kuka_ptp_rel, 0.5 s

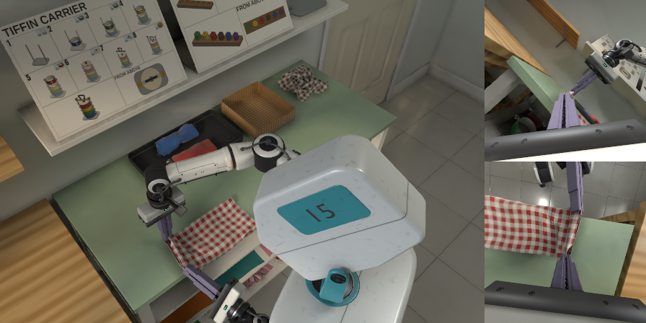R joints 92 16 -98 62 -84 82 -114, 581 -97 837, 1 3 -100, 35 94 4, 2. L joints 37 10 -104 91 -64 -91 -18, 464 -42 808, 98 -13 15, -20 -53 82, 3. Torso joints 290. Base. Camera 41 410 1942, 32 -59 -74, -87 -49 0

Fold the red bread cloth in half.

R: PTP_REL {A1 1.32, A2 4.76, A3 1.05, A4 5.25, A5 0.57, A6 0.02, A7 0.38}
R: GRIP(0.0)
L: PTP_REL {A1 1.54, A2 -0.77, A3 -1.81, A4 -0.20, A5 -0.91, A6 -0.36, A7 -11.33}
L: GRIP(4.3)
